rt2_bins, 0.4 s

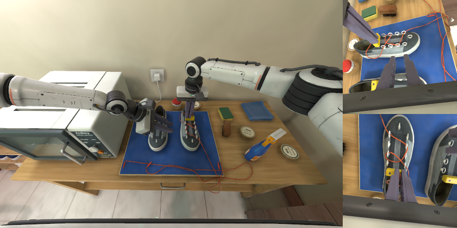R 552 -86 139, -1 1 -100, 1 100 1, 5. L 462 8 158, 18 -62 -76, -98 -6 -18, 22. Base. Head 0 49. Camera 148 0 609, 66 0 -75, 0 -100 0

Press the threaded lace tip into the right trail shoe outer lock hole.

0 128 128 130 128 128 128 255 128 128 128 128 128 128 212 128 128 128 128 128
